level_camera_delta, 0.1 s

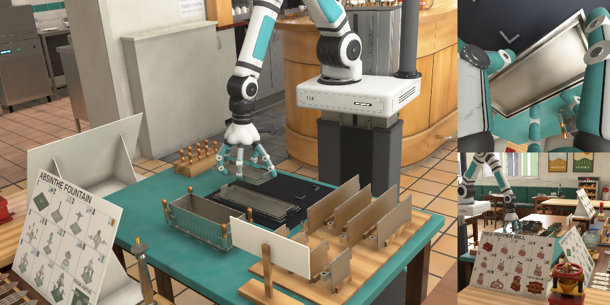R -13 575 1311, -9 100 -3, -67 -8 -74, 87, tips 0 -52 146, 97 -31 142, 29 42 146, -28 42 146, -97 -31 141. Base. Camera 1497, -3 37 93, 100 9 0

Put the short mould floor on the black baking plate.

R564518507500502501485t500531490i495502503m493474493r507473493l507502504 B500500500
